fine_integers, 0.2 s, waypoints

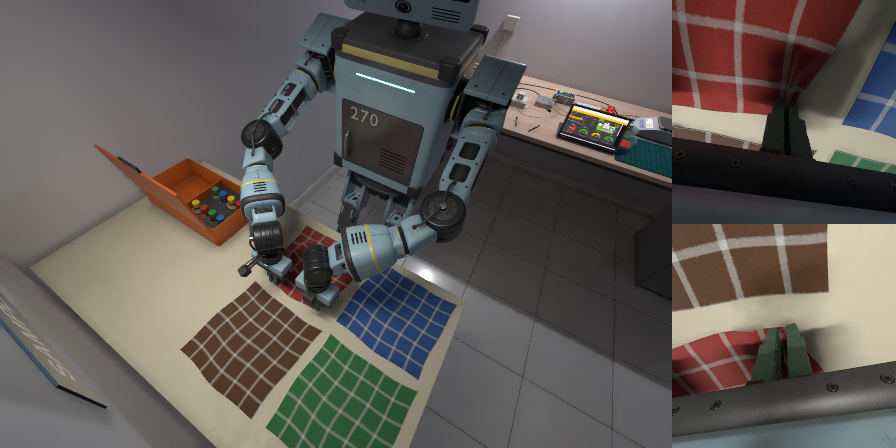R 517 -73 14, 0 -1 -100, 0 -100 1, 9. L 514 82 14, 0 0 -100, 1 100 0, 3. Base. Camera 860 317 831, -58 -33 -74, -54 84 6
51709,-7265,1360,31332,78,4,881,51435,8207,1358,-99,-31403,-4,260,0,0,0

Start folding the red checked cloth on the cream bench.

51683,-7197,1057,31332,84,-22,618,51401,8290,1058,-93,-31376,-22,458,18,-13,-1
